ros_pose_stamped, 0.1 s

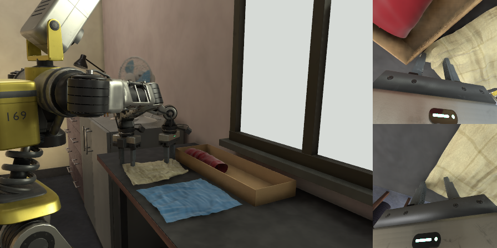R 407 159 16, 0 0 -100, 34 -94 0, 43. L 574 81 16, -1 0 -100, -94 -34 1, 42. Base. Camera -297 -887 414, 70 69 -18, 71 -71 1
right_pose: {position: {x: 0.4072, y: 0.1588, z: 0.0161}, orientation: {x: 0.985, y: 0.175, z: -0.002, w: 0.002}}
right_gripper: {position: 0.0433}
left_pose: {position: {x: 0.5743, y: 0.0808, z: 0.0156}, orientation: {x: 0.820, y: -0.573, z: -0.002, w: 0.002}}
left_gripper: {position: 0.0420}
base: {forward: 0.0000, left: 0.0000, turn_left: 0.000}

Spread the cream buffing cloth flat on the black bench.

right_pose: {position: {x: 0.4071, y: 0.1588, z: 0.0120}, orientation: {x: 0.985, y: 0.173, z: 0.000, w: 0.002}}
left_pose: {position: {x: 0.5742, y: 0.0808, z: 0.0115}, orientation: {x: 0.820, y: -0.572, z: -0.001, w: 0.001}}
